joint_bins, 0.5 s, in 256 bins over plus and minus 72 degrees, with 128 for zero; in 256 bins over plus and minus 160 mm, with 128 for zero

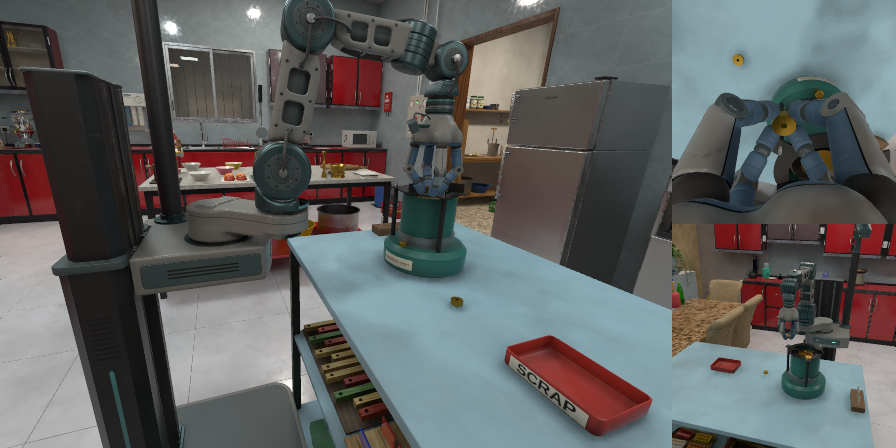R joints 39 -31 4 101 -1 75 -76, 526 -149 246, 0 0 -100, 36 93 0, 21, tips 0 -20 157, 20 0 157, 0 20 157, -20 0 157. Torso joints 579. Base. Camera 72 -758 374, 33 90 -29, 94 -34 2

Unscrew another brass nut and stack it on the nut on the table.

125 151 147 137 128 100 205 9 128 128 128 128 128 128 128 129 129 128 128 128 128 128 128 128
